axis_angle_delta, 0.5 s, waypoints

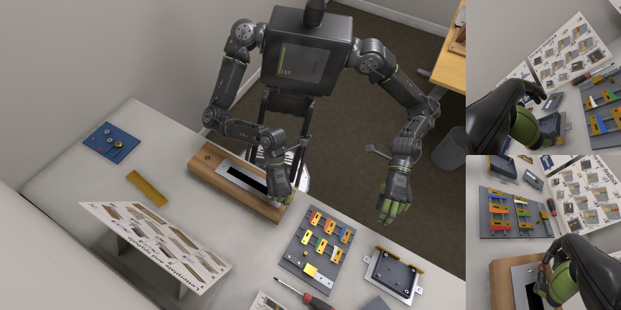R 506 22 102, 0 -3 -100, 86 51 -1, 5, tips 18 32 107, 18 59 108, 6 45 65, -10 42 58, -22 41 53. L 514 340 156, 50 -3 -87, -86 8 -50, 60, tips 15 -9 124, 23 -85 126, 6 -85 125, -10 -40 66, -22 -39 59. Base. Camera 984 -46 1007, -55 -11 -83, -24 97 3

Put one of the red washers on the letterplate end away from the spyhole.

right position: 0.1 0.5 -0.6; rotation: 0.93 -0.36 0.08 0.5; gripper: 0.1; thumb: 0.0 0.2 -0.2; index: 0.1 -0.5 -0.2; middle: 0.0 0.0 0.0; ring: 0.0 0.0 0.0; little: 0.0 0.0 0.0
left position: 0.0 -0.1 0.0; gripper: 6.0; thumb: 0.0 0.0 0.0; index: 0.0 0.0 0.0; ring: 0.0 0.0 0.0; little: 0.0 0.0 0.0
base: 0.0 0.0 0.0
